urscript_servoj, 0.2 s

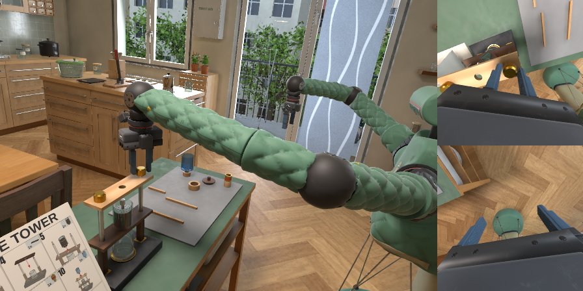R joints 115 49 -94 115 -69 97 -114, 658 -186 261, 0 0 -100, 0 -100 0, 110. L joints 129 62 -123 67 105 -99 157, 805 732 278, 0 0 -100, -41 -91 0, 34. Torso joints 452. Base. Camera 244 1307 660, 45 -82 -35, -86 -51 10
servoj([2.0085, 0.8557, -1.6382, 2.0011, -1.2053, 1.6875, -1.9837]) # right
rq_move(0) # right
servoj([2.2537, 1.0785, -2.1431, 1.1680, 1.8330, -1.7247, 2.7383]) # left
rq_move(175) # left
set_torso([0.452])
set_base([0.000, 0.000, 0.0000])

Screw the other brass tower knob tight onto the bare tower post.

servoj([2.2543, 1.0798, -2.1433, 1.1724, 1.8285, -1.7228, 2.7461]) # left
set_base([0.000, 0.000, 0.0001])
